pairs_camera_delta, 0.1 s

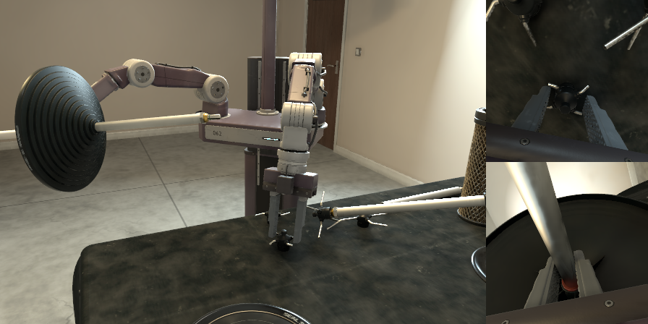R -439 -79 947, 37 26 -89, 14 93 33, 22. L 94 162 860, -9 99 14, 90 14 -41, 47. Camera 465, 0 -95 -32

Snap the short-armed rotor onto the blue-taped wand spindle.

R: position x=+1 y=-2 z=+0 rotation rx=-0.3 ry=+0.2 rz=-0.7 grip=-22 | L: position x=-1 y=+14 z=+1 rotation rx=-0.3 ry=+0.0 rz=+0.1
